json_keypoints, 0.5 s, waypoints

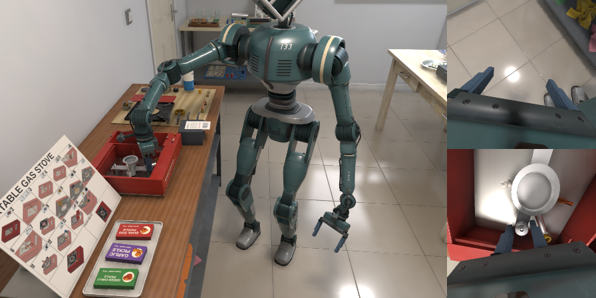R 594 -274 860, 0 -1 -100, -57 -82 0, 34. L 223 370 468, 51 -17 -84, -35 -94 -2, 110. Base. Camera 1351 566 1618, -71 -46 -53, -54 84 -1
{"right": {"points": [593.7, -273.2, 979.8, 609.6, -251.8, 859.7, 578.6, -296.1, 859.9]}, "left": {"points": [162.4, 390.4, 569.4, 201.0, 309.4, 466.6, 245.9, 431.4, 469.5]}, "base": [0.0, 0.0, 0.000]}

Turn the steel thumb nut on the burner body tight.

{"right": {"points": [593.5, -273.1, 979.8, 605.0, -249.1, 859.7, 583.1, -298.5, 859.9]}, "left": {"points": [162.5, 390.3, 569.4, 201.1, 309.3, 466.6, 246.0, 431.3, 469.5]}}
